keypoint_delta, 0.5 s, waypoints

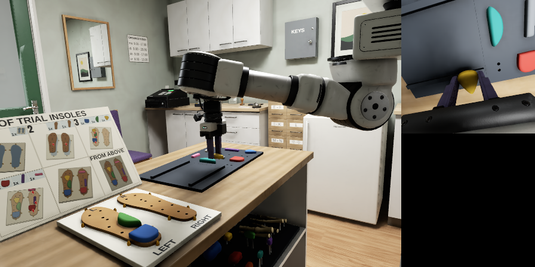R 39 255 983, 1 100 0, 56 0 83, 40. Base. Camera 327, -1 18 98, 100 5 0

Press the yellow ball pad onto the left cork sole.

R381487349506500511494499491 B500500500
